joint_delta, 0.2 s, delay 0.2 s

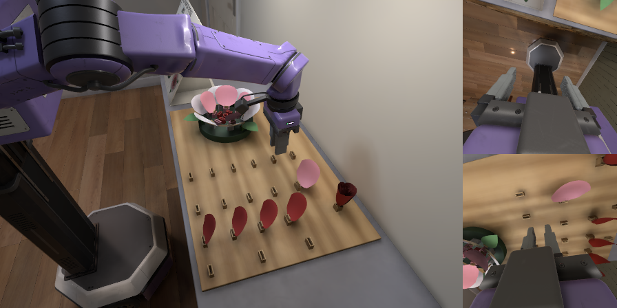R joints 117 28 35 66 -29 -74 41, 638 -296 110, 6 -1 -100, -4 -100 1, 21. L joints 160 40 58 139 -16 -84 99, 270 107 257, 0 0 -100, 0 -100 0, 94. Torso joints 762. Base. Camera 387 -716 557, 21 68 -71, 95 -30 -1

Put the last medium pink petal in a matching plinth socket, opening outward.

R403539523395478522396500 L500502499501499500500500 B500500500
